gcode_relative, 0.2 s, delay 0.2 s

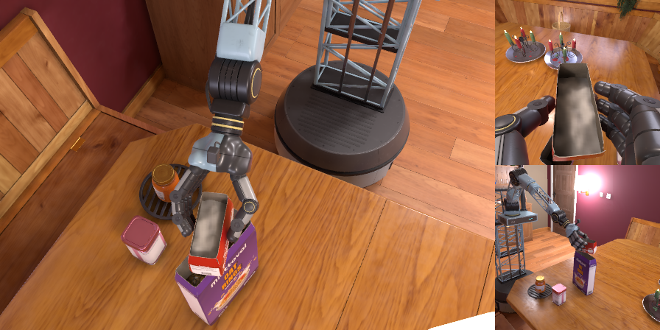R 1069 11 1150, 81 19 -55, 22 -97 0, 62, tips 0 -47 176, 30 34 178, 0 38 178, -30 40 178. Camera 1348 265 1962, -45 -26 -85, -45 89 -4

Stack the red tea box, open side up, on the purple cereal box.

G91 G1 X0.2 Y0.0 Z-0.5 A0.0 B0.0 C0.0 S47.0
